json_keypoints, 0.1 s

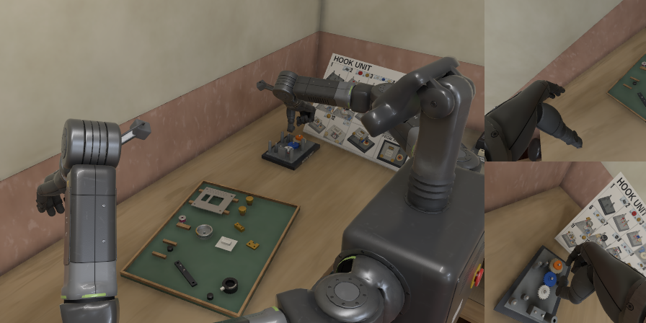R 579 -517 91, -2 2 -100, 7 -100 -2, 12, tips 17 27 106, 17 66 107, 6 43 74, -10 40 66, -21 39 59. L 480 333 325, 0 0 -100, -100 0 0, 96, tips 15 12 123, 21 -106 124, 4 -106 125, -13 -107 122, -28 -104 102. Base. Camera -129 634 845, 53 -65 -55, -78 -63 -1
{"right": {"points": [581.8, -519.5, 211.2, 578.0, -501.1, 91.6, 580.3, -533.2, 90.9], "thumb": [17.3, 27.4, 106.0], "index": [17.4, 66.0, 107.5], "middle": [6.4, 43.1, 73.7], "ring": [-9.9, 40.4, 65.8], "little": [-21.4, 39.1, 59.3]}, "left": {"points": [480.2, 333.0, 445.2, 422.1, 332.9, 325.3, 538.1, 332.8, 325.1], "thumb": [15.1, 12.0, 123.1], "index": [21.1, -105.7, 124.2], "middle": [4.0, -106.2, 125.3], "ring": [-12.5, -106.9, 121.5], "little": [-28.1, -104.4, 102.2]}, "base": [0.0, 0.0, 0.000]}

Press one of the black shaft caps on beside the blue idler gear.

{"right": {"points": [581.4, -469.8, 209.9, 575.4, -452.3, 90.4, 581.6, -481.2, 89.6], "thumb": [17.3, 30.4, 105.0], "index": [17.4, 64.0, 106.5], "middle": [6.4, 43.1, 72.7], "ring": [-9.9, 40.2, 65.6], "little": [-21.4, 39.1, 58.3]}, "left": {"points": [480.2, 332.9, 445.4, 422.1, 332.9, 325.5, 538.1, 332.9, 325.4]}, "base": [0.0, -0.2, 0.000]}
